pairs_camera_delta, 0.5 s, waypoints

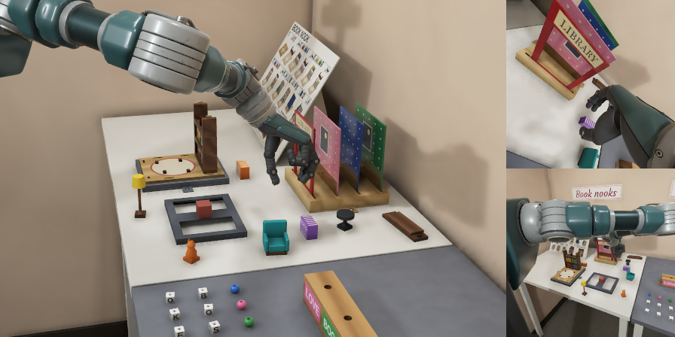R 72 17 1369, 3 97 25, 97 -9 24, 40, tips 15 19 125, 23 74 126, 7 74 125, -10 40 66, -22 40 59. Base. Camera 1462, 1 -92 -40

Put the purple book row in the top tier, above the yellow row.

position x=+41 y=+55 z=-36 rotation rx=-2.3 ry=+0.1 rz=-0.6 grip=-1 thumb thumb_x=+0 thumb_y=+0 thumb_z=+0 index index_x=+0 index_y=+0 index_z=+0 middle middle_x=+0 middle_y=+0 middle_z=+0 ring ring_x=+0 ring_y=+0 ring_z=-1 little little_x=+0 little_y=+0 little_z=-1 | base forward=+0 left=+0 turn_left=+0.0
